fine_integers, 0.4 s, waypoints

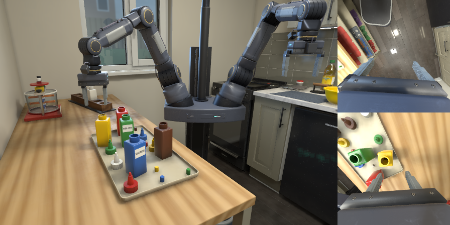R 411 -510 183, -1 0 -100, 14 -99 0, 66. L 431 309 305, 0 0 -100, 0 100 0, 110. Base. Camera 1247 -202 395, -96 0 -29, 0 100 0
41136,-50958,18305,31302,2142,-120,6575,43109,30857,30503,1,-31395,-17,11000,0,0,0

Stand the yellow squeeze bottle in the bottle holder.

44275,-47835,17206,31335,1484,-84,6575,43097,30875,30501,0,-31405,-3,11000,2,5,3
